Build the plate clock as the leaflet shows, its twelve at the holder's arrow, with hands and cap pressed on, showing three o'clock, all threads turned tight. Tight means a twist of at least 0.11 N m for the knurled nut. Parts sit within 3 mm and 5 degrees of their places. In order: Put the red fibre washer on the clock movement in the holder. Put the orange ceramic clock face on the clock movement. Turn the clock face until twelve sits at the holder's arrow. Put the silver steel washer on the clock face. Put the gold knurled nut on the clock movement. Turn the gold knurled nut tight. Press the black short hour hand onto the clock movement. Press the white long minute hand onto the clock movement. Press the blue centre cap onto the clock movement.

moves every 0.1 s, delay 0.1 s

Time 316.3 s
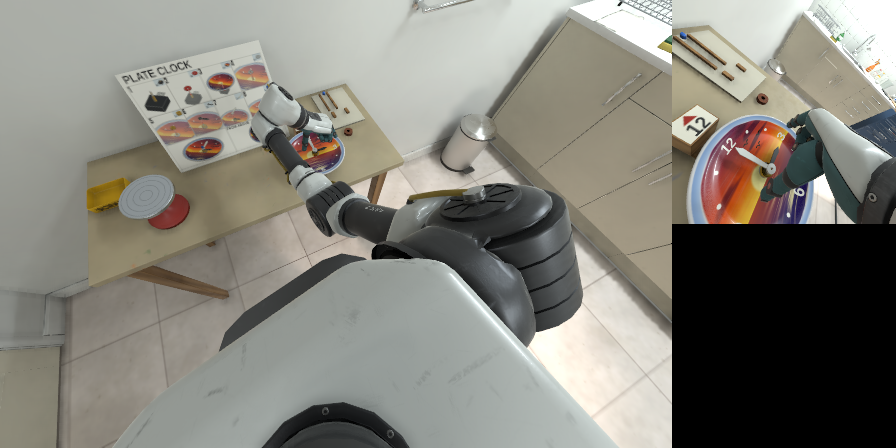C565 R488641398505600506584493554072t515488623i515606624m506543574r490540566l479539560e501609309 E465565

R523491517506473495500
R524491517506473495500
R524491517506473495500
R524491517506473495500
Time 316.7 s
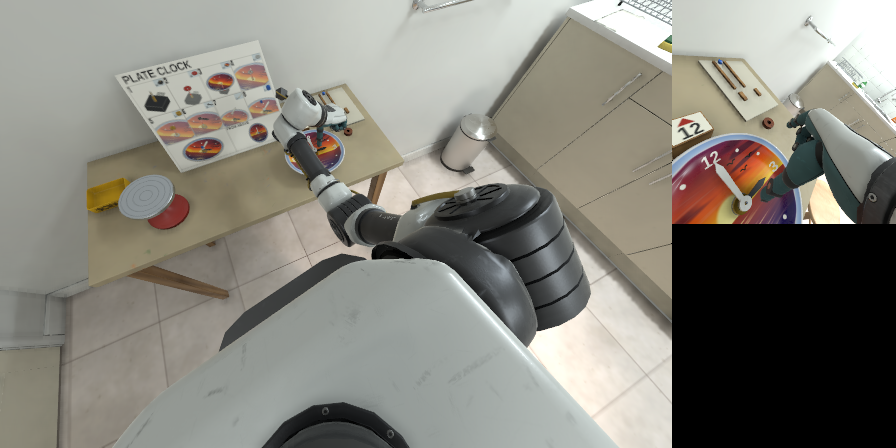C565 R498638405507599516558483580072t515488623i515606624m506543574r490540566l479539560e514616307 E465565

R523491517506473495500
R524490517506473495500
R524490517506473495500
R524491516506473495500
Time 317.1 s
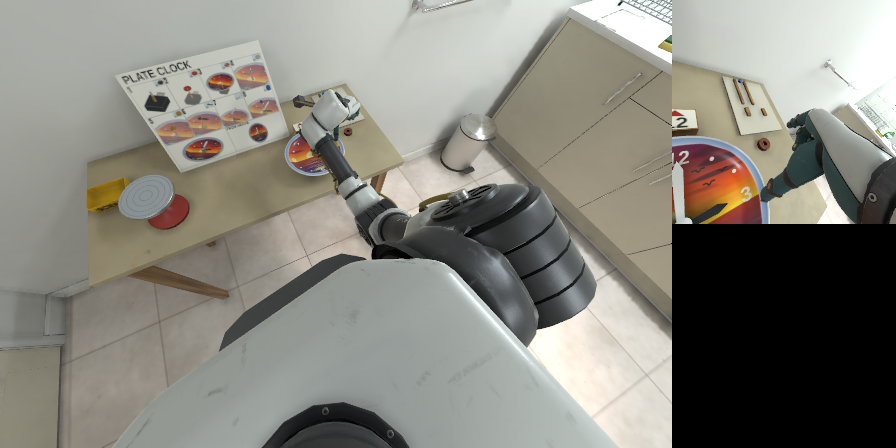C565 R507635413506596526524473593072t515488623i515606624m506543574r490540566l479539560e532618307 E465565

R524491517506473495500
R524490516506474496500
R522491516506475496500
R519492513505479496500
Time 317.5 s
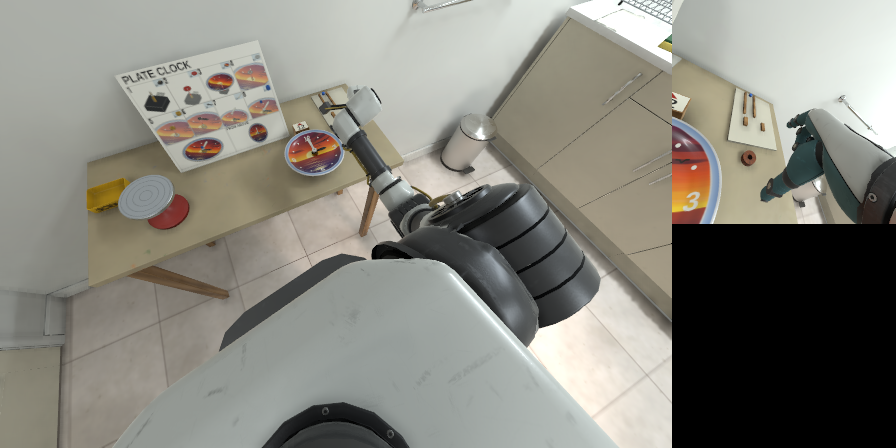C565 R516632420502594535487466593072t515488623i515606624m506543574r490540566l479539560e552614310 E465565

R515494510504484497500
R509495505502490499500
hold
hold
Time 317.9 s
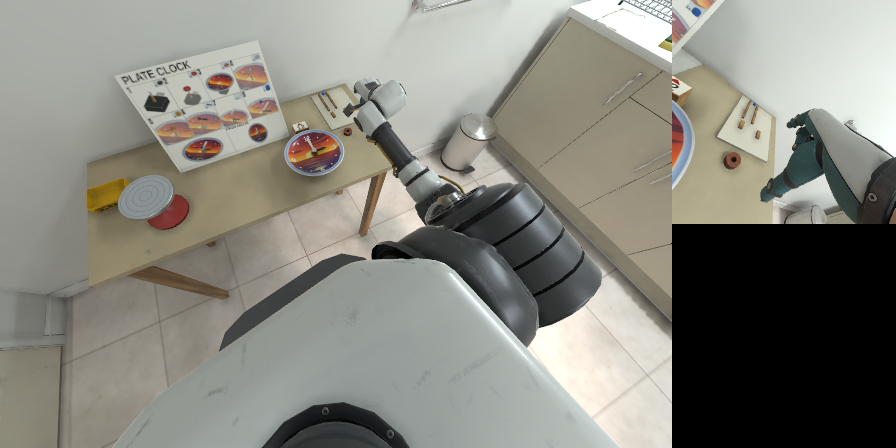C565 R521630424497592539467463587072t515488623i515606624m506543574r490540566l479539560e560609311 E465565

hold
hold
hold
R499499500
R499499500
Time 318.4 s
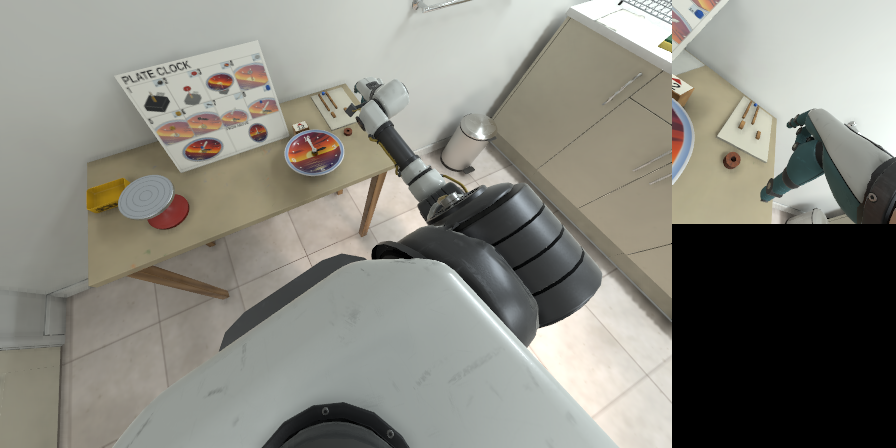C565 R521631424497592539467463587072t515488623i515606624m506543574r490540566l479539560e560609311 E465565

hold
hold
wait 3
B506497502
B515493505
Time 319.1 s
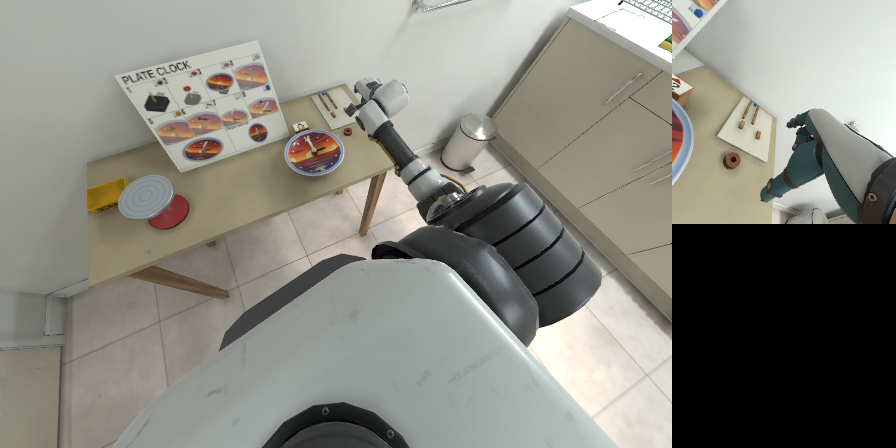C565 R521630425497592539468462587072t515488623i515606624m506543574r490540566l479539560e560609312 E465565

R499500501 B525489509
B533485512
B541481514
B545479516
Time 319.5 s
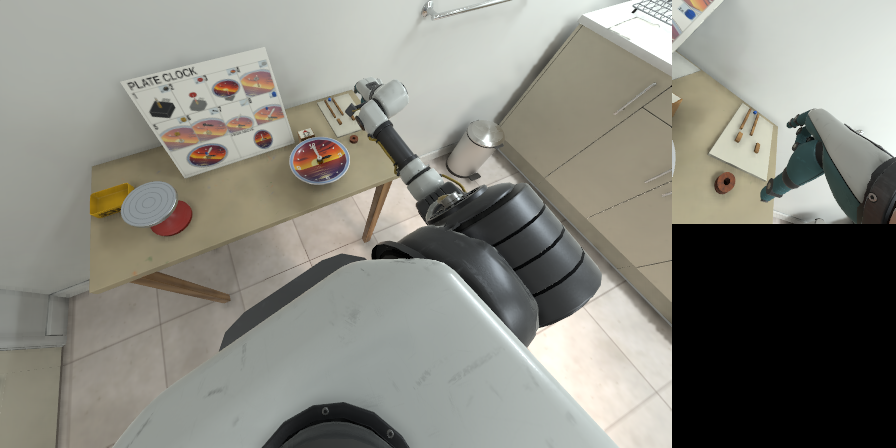C565 R521631425497592539468463587072t515488623i515606624m506543574r490540566l479539560e559609313 E465565

B548479517
B547479517
B544480515
B539482514
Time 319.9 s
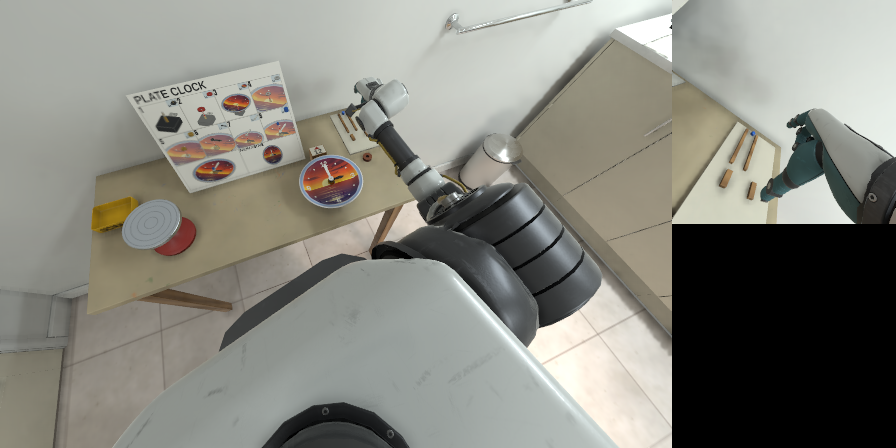C565 R521631424497592538468463587072t515488623i515606624m506543574r490540566l479539560e560609310 E465565

B533485512
B525489509
B515494505
hold
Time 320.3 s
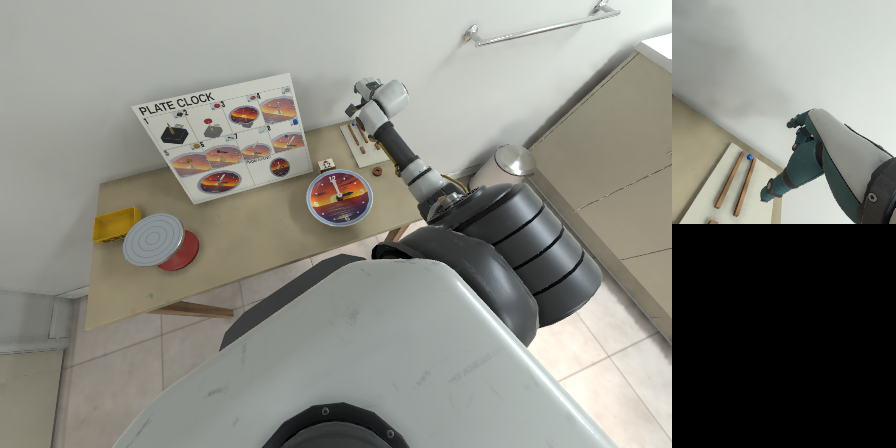C565 R521631423497592538467463587072t515488623i515606624m506543574r490540566l479539560e561609309 E465565

hold
hold
hold
hold
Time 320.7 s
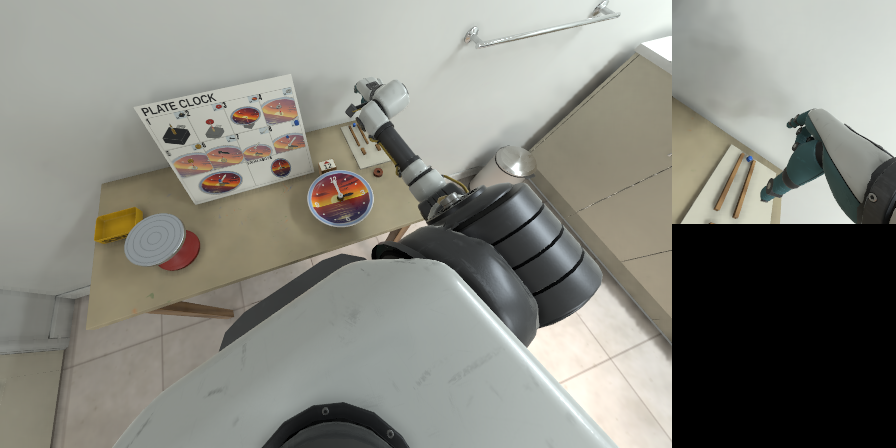C565 R521630425497592539468462587072t515488623i515606624m506543574r490540566l479539560e560609312 E465565

hold
hold
hold
hold
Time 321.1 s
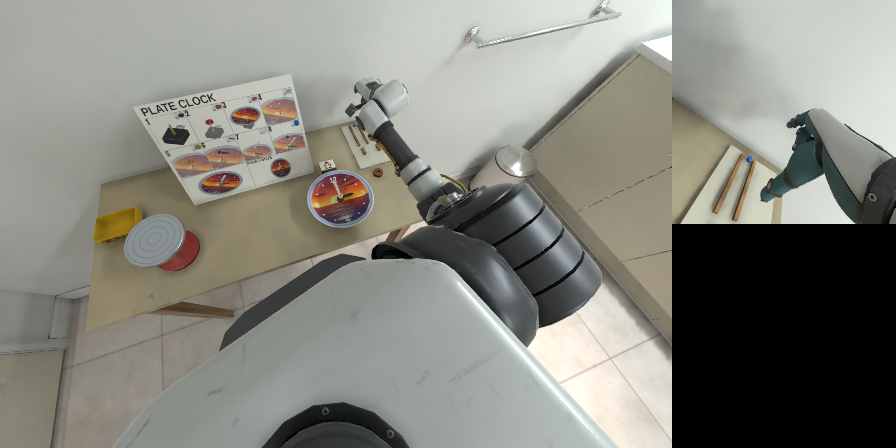C565 R521631424497592539468463587072t515488623i515606624m506543574r490540566l479539560e560609311 E465565

hold
hold
hold
hold
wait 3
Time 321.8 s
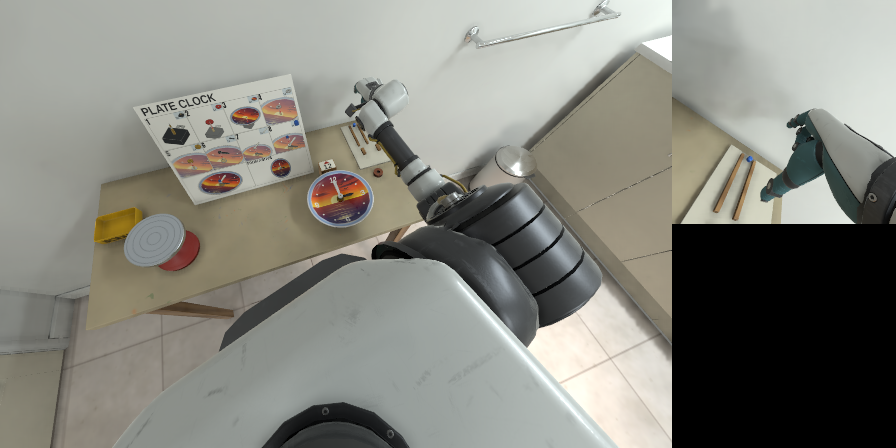C565 R521631425497592539468463587072t515488623i515606624m506543574r490540566l479539560e560609311 E465565

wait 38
R499506501495500499500
R499514503489500499500
R499523504483500498500
R499528505480501498500
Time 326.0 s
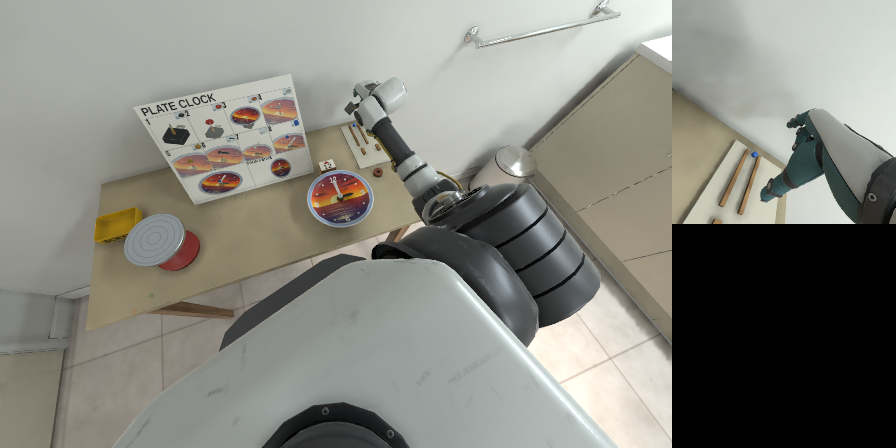C565 R521636425499596527467474591072t515488623i515606624m506543574r490540566l479539560e555608315 E465565

R498532506478500497500
R498532506479500498500
R498526504483500498500
R499519502489500498500
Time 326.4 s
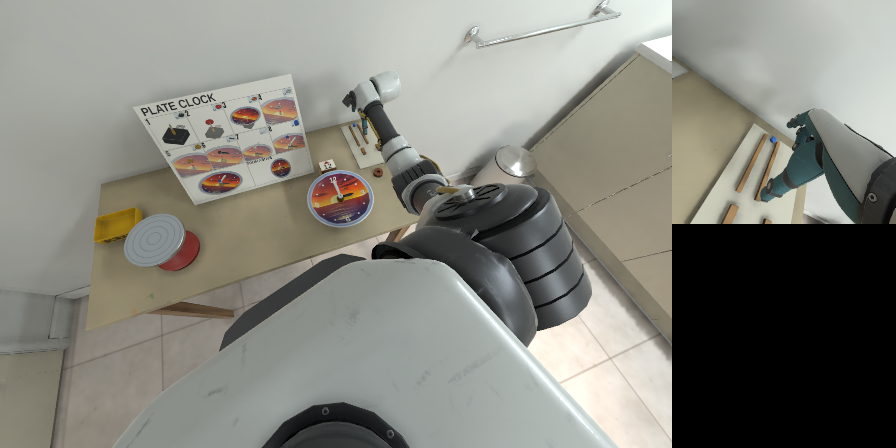C565 R521650427501600499467502594072t515488623i515606624m506543574r490540566l479539560e542602325 E465565

R499509500494500499500
R500502499
hold
hold
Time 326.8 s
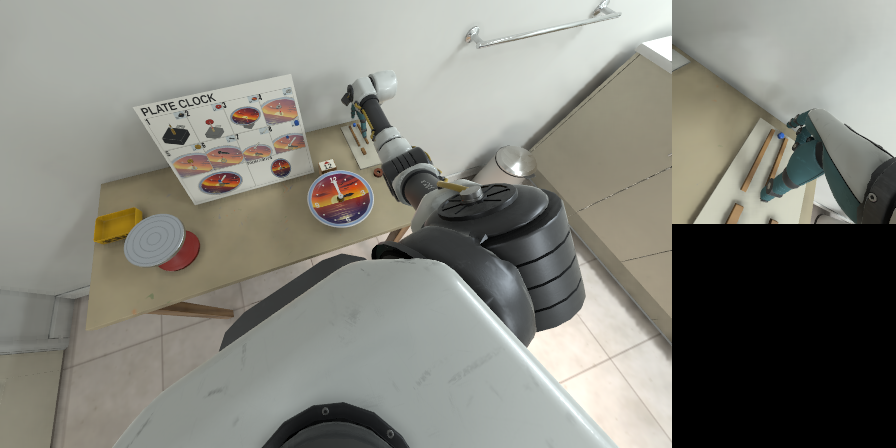C565 R521653427502600493467507594072t515488623i515606624m506543574r490540566l479539560e538600328 E465565

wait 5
R500497498
hold
hold
R500497499
hold
hold
R500498498
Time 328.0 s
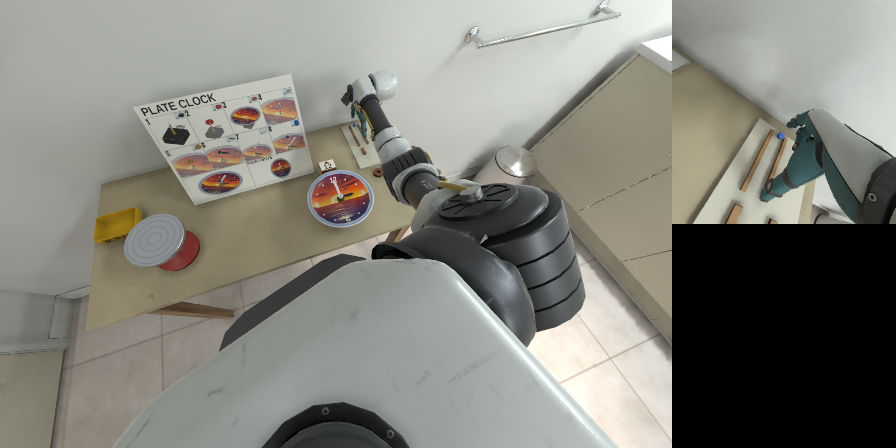C565 R521652427502600493467507594072t515488623i515606624m506543574r490540566l479539560e538600328 E465565

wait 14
R500503498
R500509499
R500513499
R500511499
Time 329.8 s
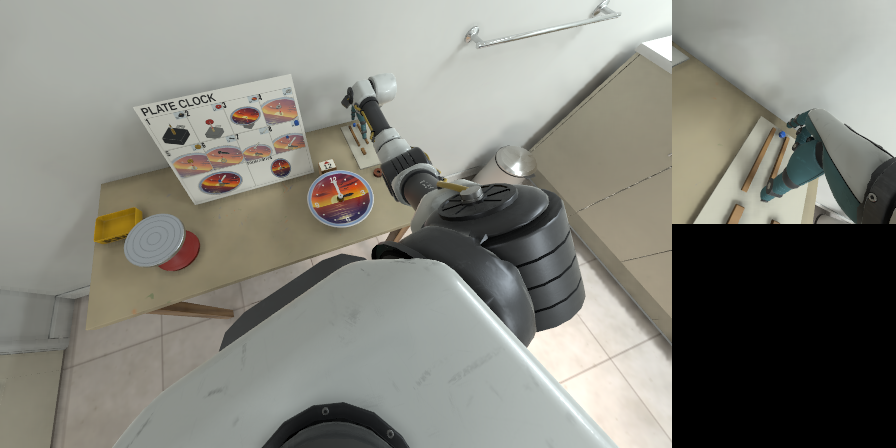C565 R521656427502600493467507594072t515488623i515606624m506543574r490540566l479539560e537600328 E465565

R501506496
R502501493
R503498491
R503498490
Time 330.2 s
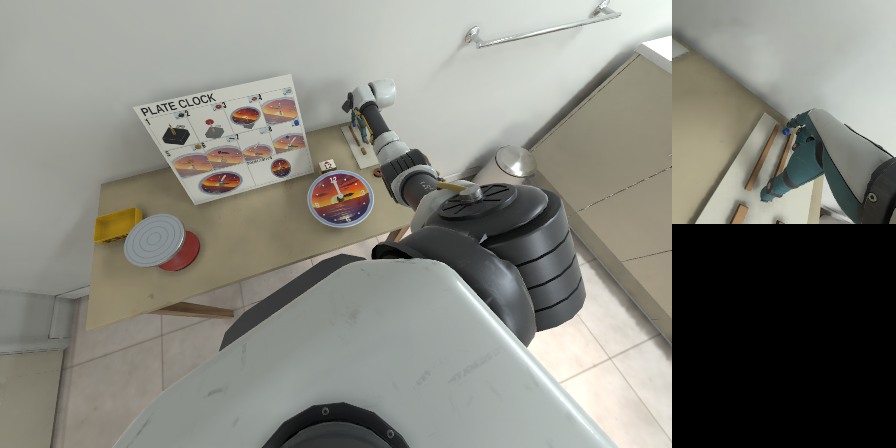C565 R522658426502600494467507594072t515488623i515606624m506543574r490540566l479539560e539602327 E465565

R503498489
R503498488
R504498487
R504498488
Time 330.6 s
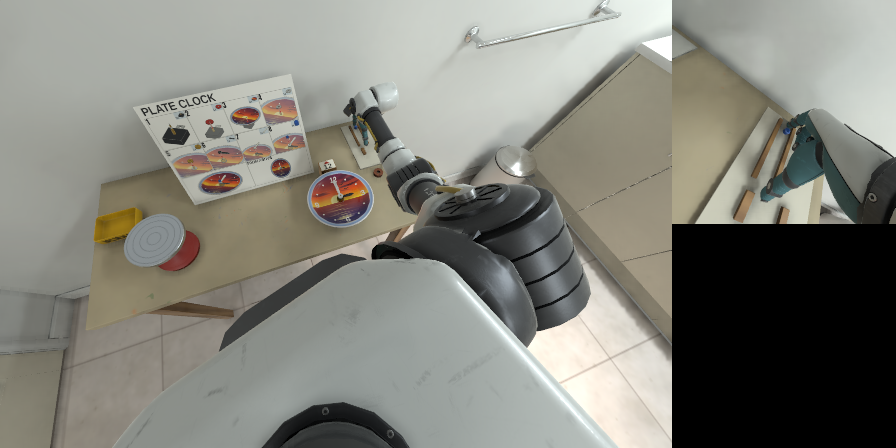C565 R523658422502600494467507594072t515488623i515606624m506543574r490540566l479539560e543605323 E465565

R503498488
R502497489
R501495494
R500490499
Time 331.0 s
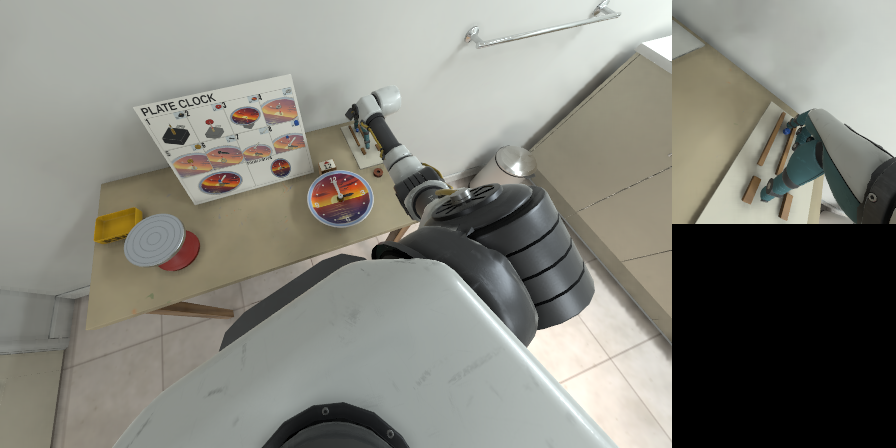C565 R524657418502600493467507594072t515488623i515606624m506543574r490540566l479539560e547607320 E465565

R499484501
R499481500
R499482499
R499485499
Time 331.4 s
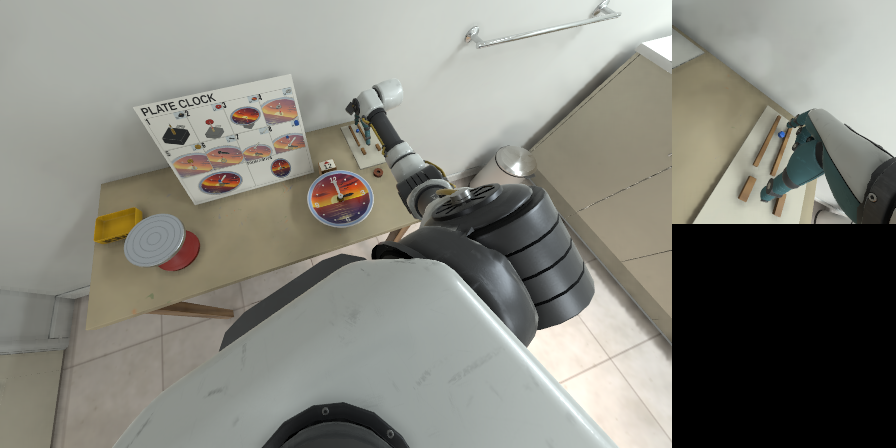C565 R524652419502600493467507594072t515488623i515606624m506543574r490540566l479539560e548606321 E465565

R500490499
R500495499
hold
hold
hold
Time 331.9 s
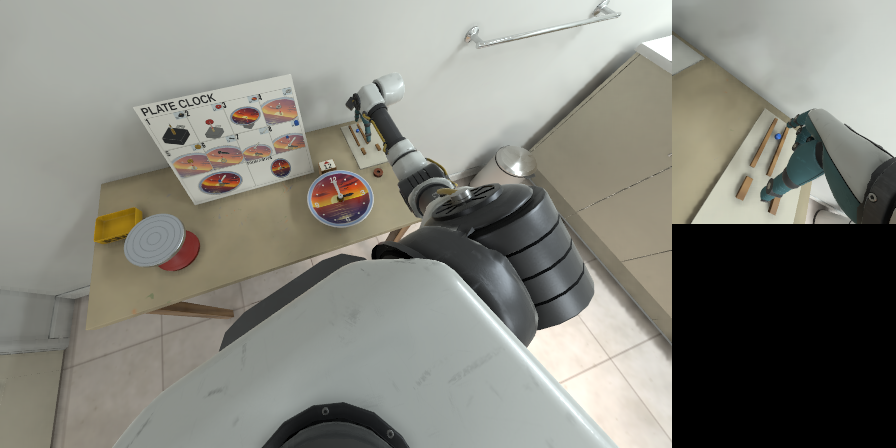C565 R524650419502600493467507594072t515488623i515606624m506543574r490540566l479539560e548605321 E465565

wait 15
R496499511503501500500t500505502i500490502
R493501522505503501500t500512501i500482498
R491505525505503502500
R493507520504503501500t500511499i500487489
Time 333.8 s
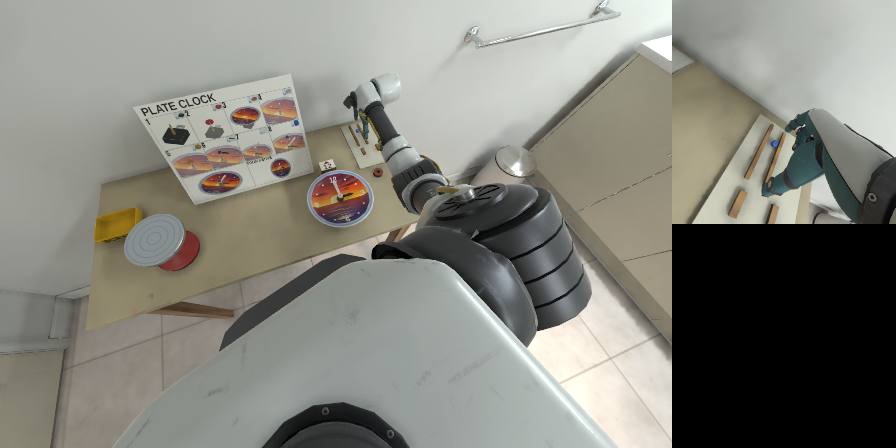C565 R522651426501600498470502595053t516498625i515589623m506543574r490540566l479539560e542603325 E465565

R496505510t500509494i501488484
R499501503502501500500t500512488i501489487
Rt500512484i501490493
Rt500511487i501491498
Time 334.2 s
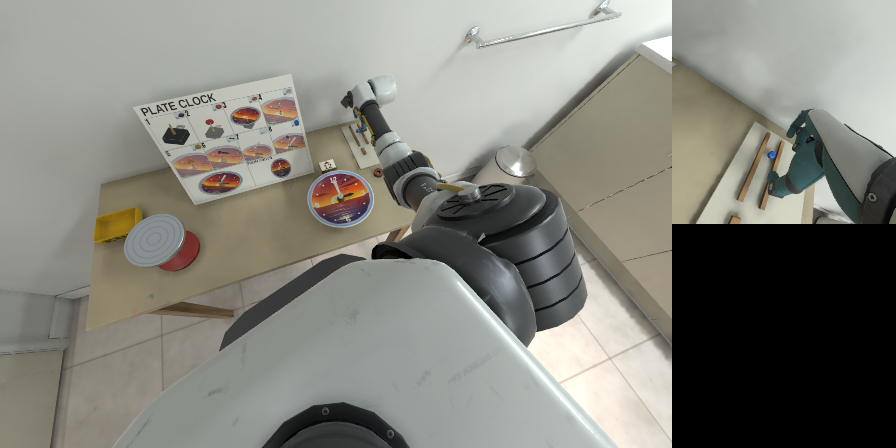C565 R521653429500600500471500596032t516512614i516575608m506543574r490540566l479539560e539602326 E465565

Rt501512493i501495500
Rt501510497i501495500
Rt501510499
Rt500505498i501492497m500500499r500500499l500501499
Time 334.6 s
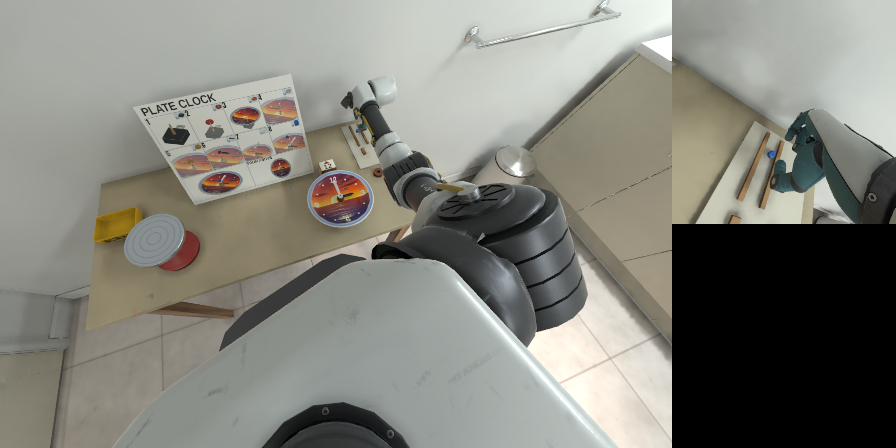C565 R521653429500600500471500596016t517524606i517568608m506543574r490540566l479539560e539602326 E465565

Rt500498500i500497500m500500501r499500500l501500500
Rt501500500m500500501
Rt501501501m500500501r500500501
Rt501504500
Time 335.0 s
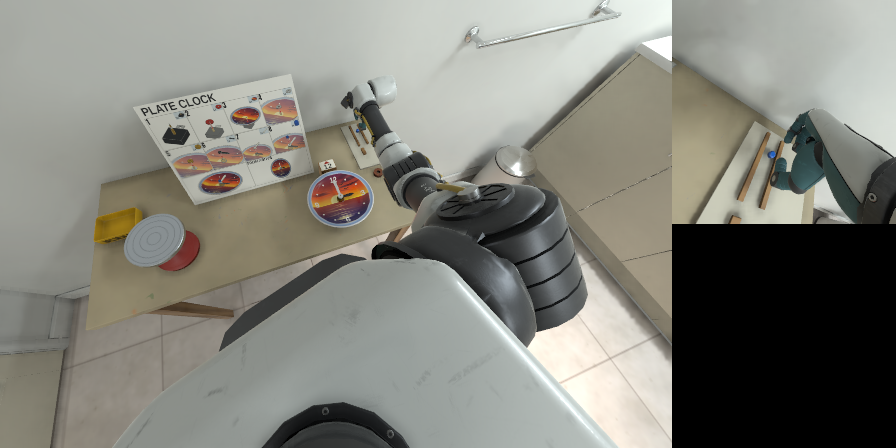C565 R521653429500600500471500596013t517526606i517565608m506543575r490540566l479539560e539602326 E465565

R500503498t500508497i501492496m500500499r500500499l500500499
R500512498t500502500i500500499r500501500l500501500
R500518498i500501500r500501500
R500517498r500500501
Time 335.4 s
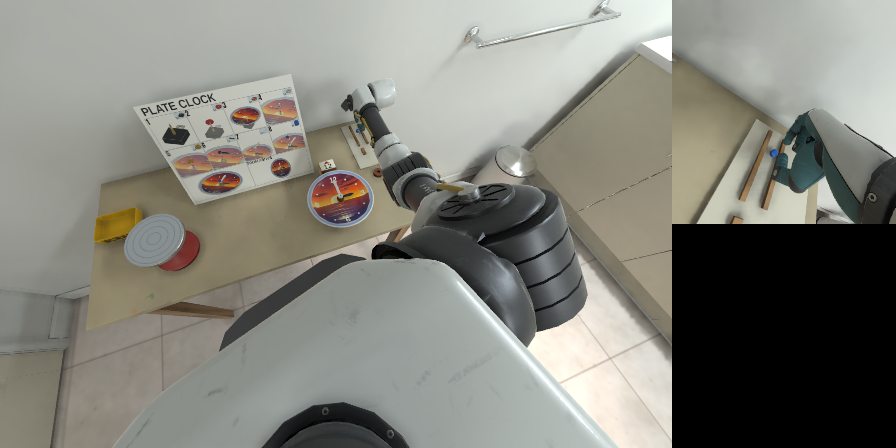C565 R521657429500600500471500596008t518530606i518563607m506543574r490541566l479539560e538602326 E465565

R500512498m500500501
R500508498t500499500l500499500
R500504499
hold
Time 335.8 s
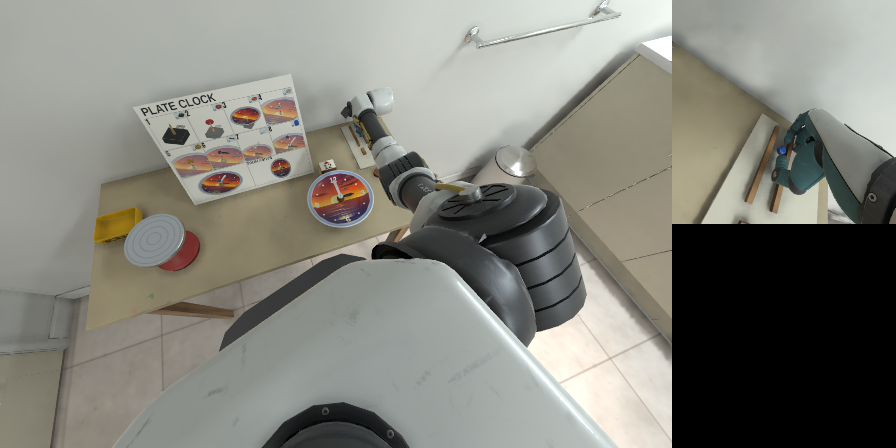C565 R521662429500600500471500596010t518529606i518565607m506543575r490540567l479539560e536602327 E465565

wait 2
Rt500505500i500496500
hold
Ri500495500
Ri501495500
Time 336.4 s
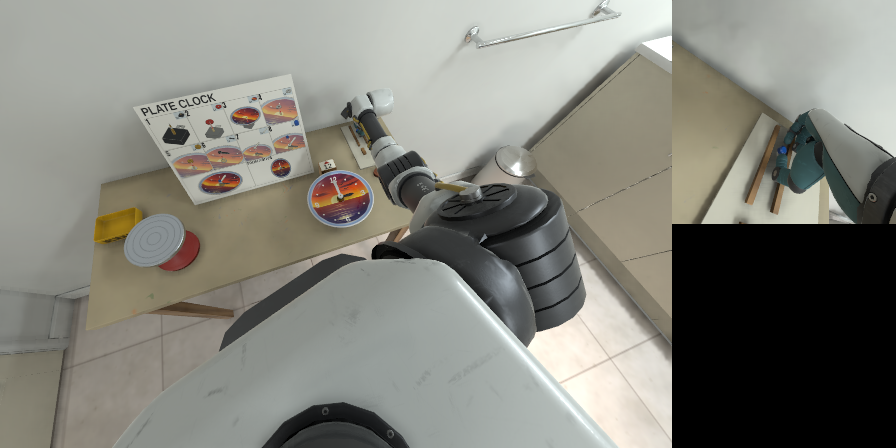C565 R521662429500600500471500596005t518533606i518562608m506543575r490540567l479539560e536602327 E465565

Rt500501500i501495500
Rt500497500i501495500
Rt500496500i500495500
Ri500495500
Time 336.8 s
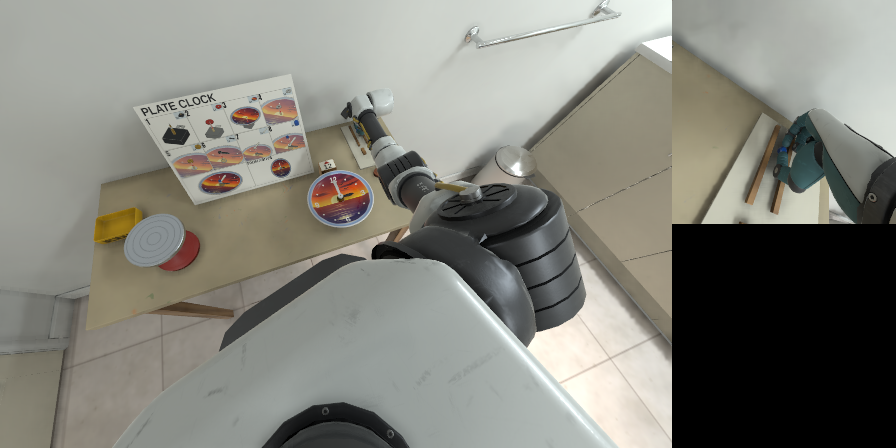C565 R521662429500600500471500596002t518533606i519556608m506543575r490540567l479539560e536602327 E465565

Ri500495500
Rt500503499i500499499m500500499r500500499
Rt500506498i500498498m500500497r500500497l501500498
hold
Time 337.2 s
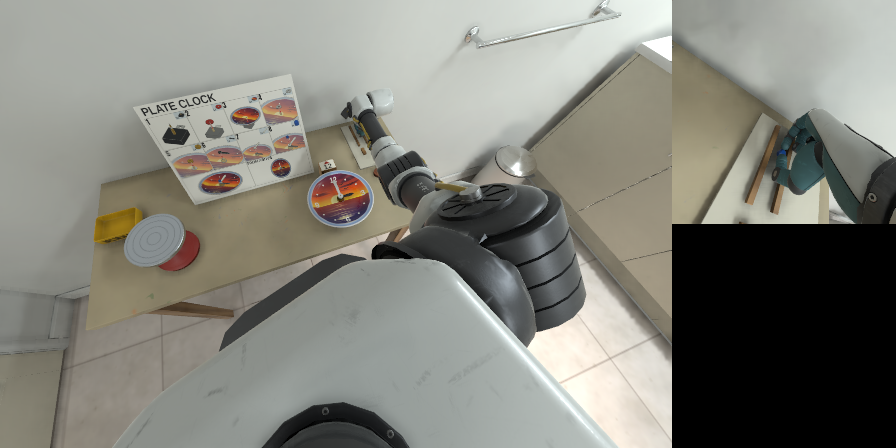C565 R521662429500600500471500596002t518531607i519554608m506543574r490540566l479539560e536602327 E465565

R500497498i501496497m500500497r500500497l501500497
R500495498t500503498m500500497r500500497l501500497
R499487497i501495497m500500497r500500497
R498476494501499500500
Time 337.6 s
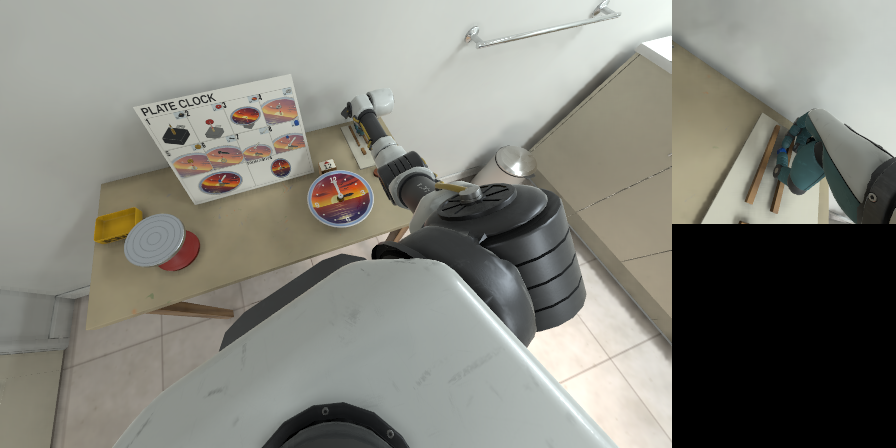C565 R521661429500600500471500596001t518533607i519556608m506543570r490540562l479539556e537602326 E465565

R497472485503498500500m500500497r500500497l500501498
R496476473506497500500
R493481463508495501500
R491481456510494501500m500501498r500501498l500501498
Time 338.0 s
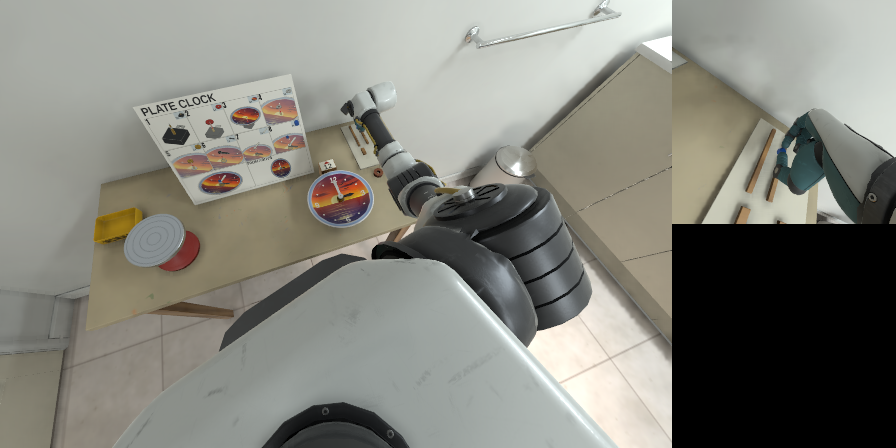C565 R520652422500600506468495595001t518533607i519556608m506543567r490540559l479540554e548609316 E465565

R490480449511493501500
R488479444512492501500
R487478442512492501500m500500499r500502499l500501499
R487481442510492501500
